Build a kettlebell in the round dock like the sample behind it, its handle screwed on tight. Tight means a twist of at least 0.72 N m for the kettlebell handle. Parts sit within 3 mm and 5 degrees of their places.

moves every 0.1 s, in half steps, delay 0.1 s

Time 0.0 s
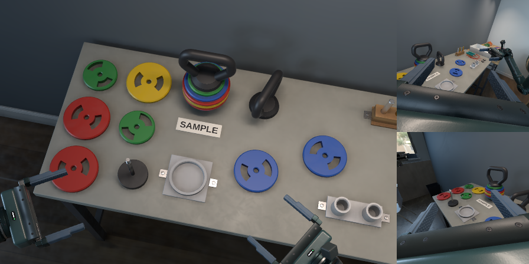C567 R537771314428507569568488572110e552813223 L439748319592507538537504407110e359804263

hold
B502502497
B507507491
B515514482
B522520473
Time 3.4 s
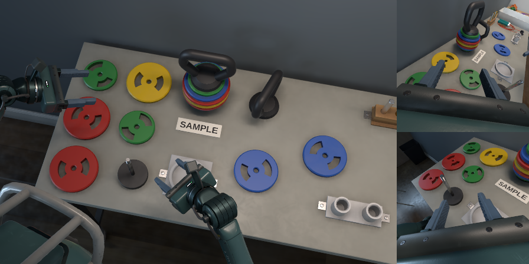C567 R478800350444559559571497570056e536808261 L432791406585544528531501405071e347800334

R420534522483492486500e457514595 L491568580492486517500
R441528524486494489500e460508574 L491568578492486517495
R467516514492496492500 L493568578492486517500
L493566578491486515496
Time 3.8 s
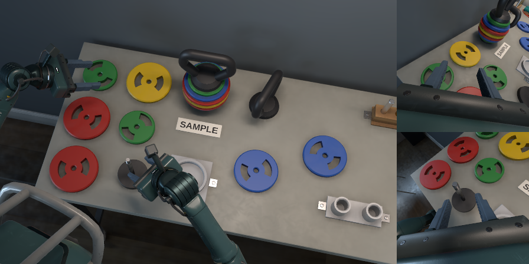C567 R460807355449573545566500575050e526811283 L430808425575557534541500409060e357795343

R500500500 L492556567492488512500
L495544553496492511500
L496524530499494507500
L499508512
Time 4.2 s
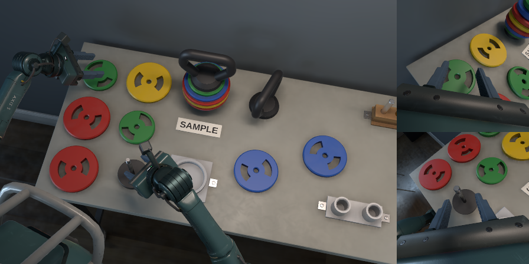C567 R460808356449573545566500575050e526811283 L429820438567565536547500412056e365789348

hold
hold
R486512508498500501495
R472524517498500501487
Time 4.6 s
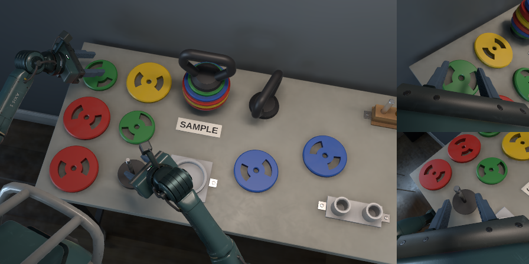C567 R459808356449573545566500575050e526811283 L429820439566566537548500412056e365789349

R469528520
R473530518502500499493
R479530518
R482526514500500500500
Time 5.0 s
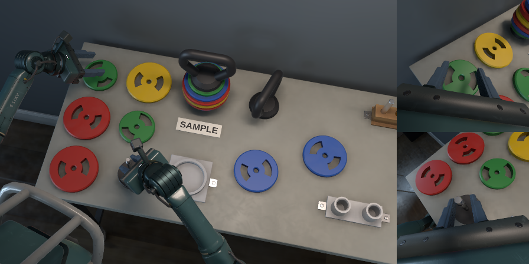C567 R453814360449573545566500575030e522813285 L429820439566566537548500413056e365789349

R489514509
hold
hold
R502500499500500500470
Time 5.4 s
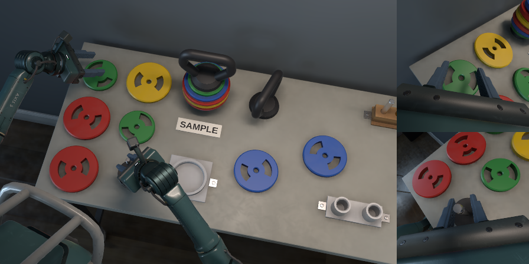C567 R451817362449573545566500575030e520814286 L429820439566566537548500412056e365789349

hold
R500500500
hold
hold
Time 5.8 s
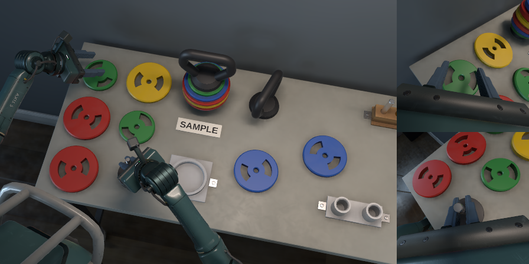C567 R451817362449573545566500575012e520814285 L428820439566566537548500413056e365789349

hold
R503496501
R507478501
R520460500
R549460496
R580472493e547482473
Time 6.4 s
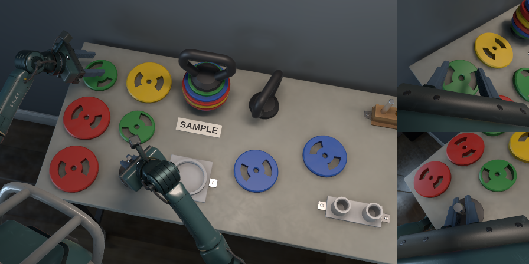C567 R454812362449573545566500575012e523812286 L429820439566566537548500412056e365789349

R593482494
R592486495
R591490493 L499500498
R589490494
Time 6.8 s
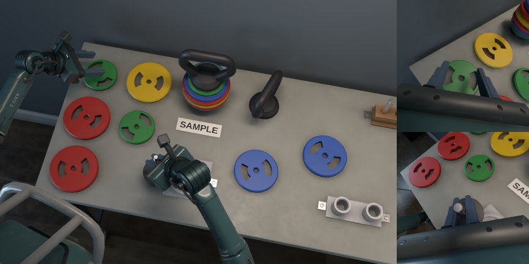C567 R472810360449573545566500575012e532808280 L429820439566566537548500412056e365789349

R574492494501500502500
R556492497 L500500500
R530496498
hold
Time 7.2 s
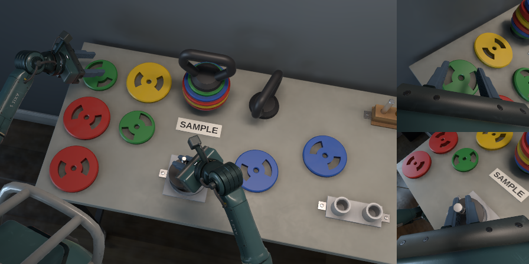C567 R488809359448573545566501575012e540803272 L429820439566566537548500412056e365789348

hold
R499496498
hold
hold
R500512500
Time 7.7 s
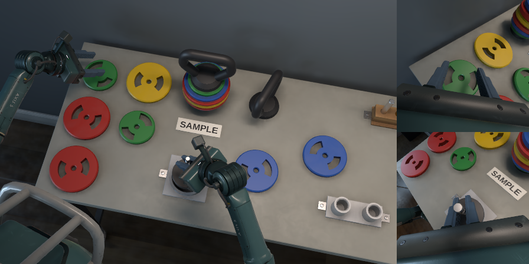C567 R489809359448573545566500575012e541803272 L429820439566566537548500412056e365789348

R501526502e490512491
R501528502
R502520499
R501516497
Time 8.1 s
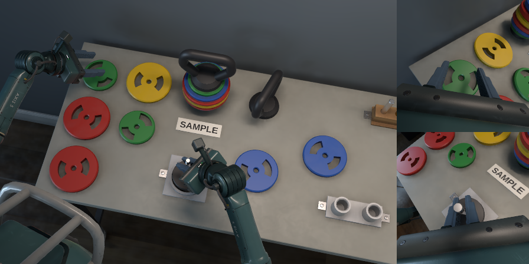C567 R489815360448573545566500575012e539805269 L429820439566566537548500412056e365789348

R501514497
R499508498499500498500
hold
R502506499
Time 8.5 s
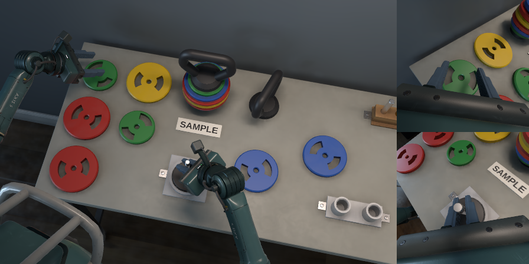C567 R489816360449573545566499575012e539805269 L428820439566566537548500413056e365789348

hold
L502504499
L504528498
L507554495
L505562496
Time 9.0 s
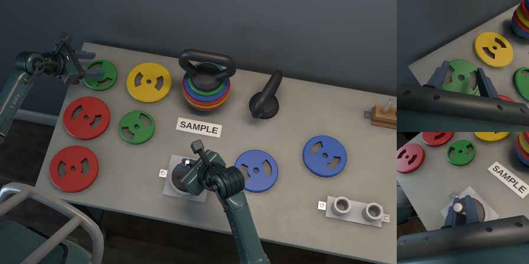C567 R489816360449573545566499575012e539805269 L429824438566566537548500412056e367791348

L502554499
L500530500
hold
hold
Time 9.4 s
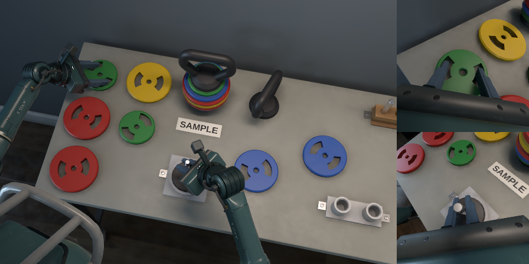C567 R489816360449573545566499575012e539805269 L429833438566565537548500412056e368792347

R502510499498500501532 L500502500500500500460
L500502500500500500460
L500502500498500501460
L500502500498500501490
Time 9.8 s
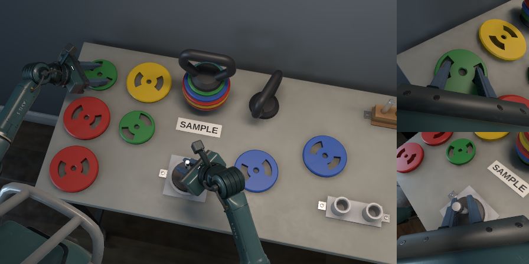C567 R489817360449573545566500575023e539805269 L429833438566565537548501412049e368792347

L500502500498500501490
L500502500500500500490
R503500497500502500500 L502496499
R520498485500512500500 L507474490500502500500
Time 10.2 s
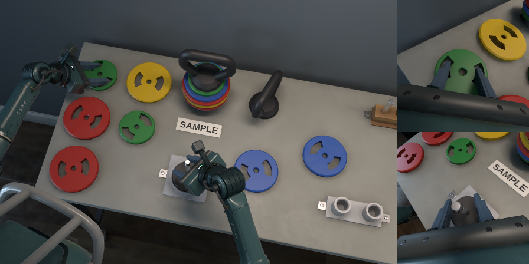C567 R489817360449573545566500575044e539805268 L429833438566566537548501412049e368792347

R540494476500522500500 L519446479e487508495
R558490479502530499500 L540428456501504497500
R571490488502534499503 L555434432499506498500
R577490501500536500500 L561446421500506500500
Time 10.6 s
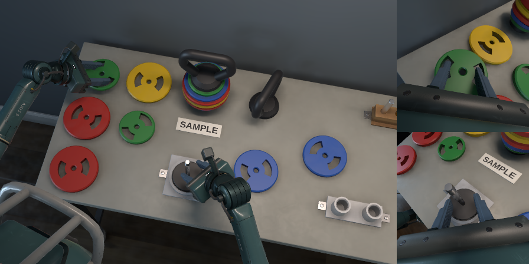C567 R499816356458573554579500562044e542803257 L435823431567566535546500411049e364795344

R578490509500538500504e500498480 L563448420502506499500
R581490515500538500500e498502490 L566450421501506497500
R584490518500538500500e501498497 L568452420499506498500
R585490520500536500500e502498504 L567456418499506498500
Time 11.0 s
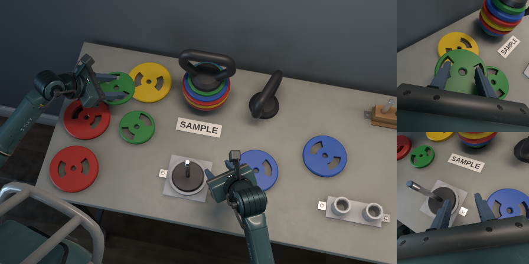C567 R517813358474573563593500537048e542802255 L449813413568566532543500410049e364799341

R583492520499536498500 L568460416500506500500
R582496518499538498500 L566462416500506500500e534514492
R582498518500538500504 L568466416501506497500e540514491
R584500518500538500500 L568470416501506497500
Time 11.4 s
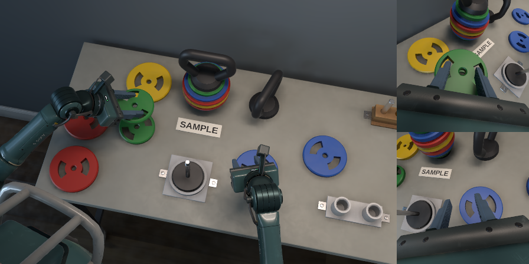C567 R536812363493573568600500510048e542802257 L464805395569566530540500408049e371801340

R584502518500538500500 L568472416500506500500
R582506518502536499500 L568474416500506500500
R582508517501536497500 L570474415499506498500
R582508517499538498500 L569478413499506498500
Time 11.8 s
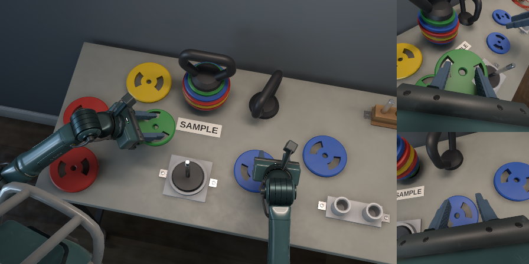C567 R552813366510573568599501485052e542802260 L477800379570566527536500407049e379802339

R583510516500538500503e494504536 L566480416e561504484
R583512514500538500500e493504538 L557482427500504500500
R580512513500538500500e494500540 L545486443500504500500
R579514516499536498500e502490539 L524490470
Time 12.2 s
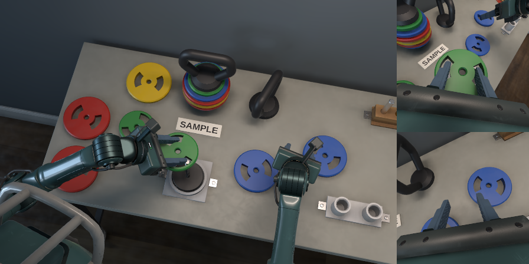C567 R573815371531573561589501454055e541803270 L493796359571566525533500406049e393802336

R578514514499536498500e514478533
R568510512500532500500e520472526
R553508507500524500500e518474521
R528504503501514497500e509486511
